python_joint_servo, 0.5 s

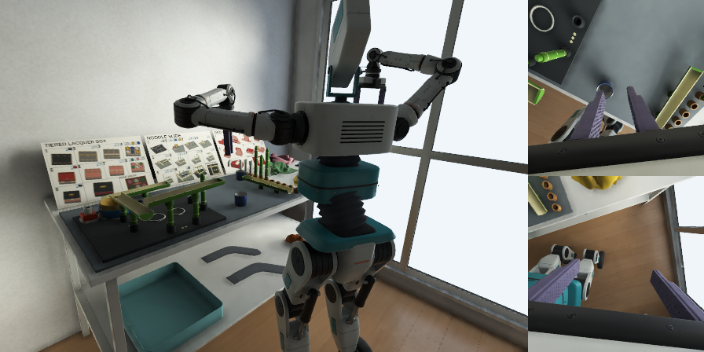R joints 6 133 27 107 -38 102 -149, 300 -323 1224, 0 0 -100, 0 -100 0, 128. L joints 106 68 -88 108 -75 103 108, 401 330 1044, -3 -5 -100, 91 -42 0, 40. Torso joints 365. Base. Camera -771 600 1285, 90 -34 -28, -34 -94 3
right.servo_j([0.107, 2.319, 0.463, 1.872, -0.667, 1.773, -2.596])
right.gripper.move(0.128)
left.servo_j([1.852, 1.195, -1.539, 1.893, -1.317, 1.796, 1.877])
left.gripper.move(0.040)
torso.move(0.365)
base.move(0.000, 0.000, 0.000)

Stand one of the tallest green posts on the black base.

right.servo_j([0.107, 2.319, 0.463, 1.871, -0.666, 1.773, -2.596])
left.servo_j([1.829, 0.795, -1.529, 1.663, -1.392, 1.777, 1.781])
